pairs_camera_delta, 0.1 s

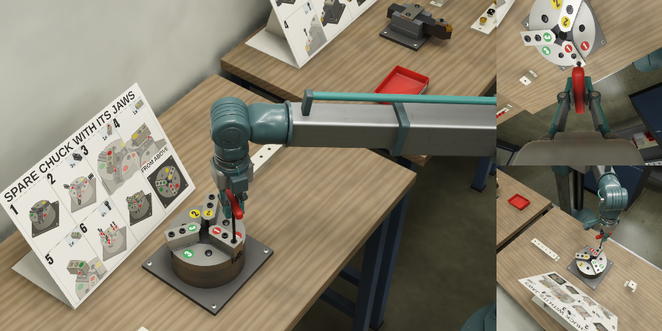R -30 83 1531, 1 70 72, 93 -27 25, 14. Base. Camera 1390, -1 -70 -72

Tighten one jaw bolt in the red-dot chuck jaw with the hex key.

position x=+0 y=+1 z=+1 rotation rx=-0.2 ry=-22.1 rz=-22.1 grip=-14
